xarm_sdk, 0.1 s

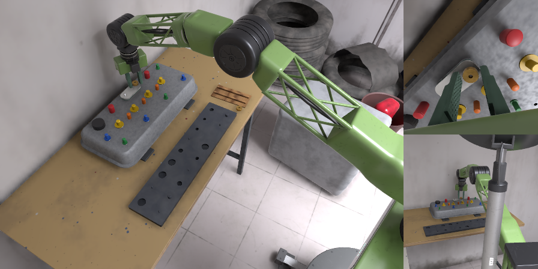R 1136 180 108, 1 0 -100, -23 -97 0, 33. Camera 302 666 933, 44 -46 -77, -72 -70 0
arm.set_servo_cartesian([1136.0, 179.7, 107.8, -179.8, -0.6, -13.5])
arm.set_gripper_position(271)

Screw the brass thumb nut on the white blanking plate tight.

arm.set_servo_cartesian([1135.9, 178.9, 106.9, -179.8, -0.6, 6.9])
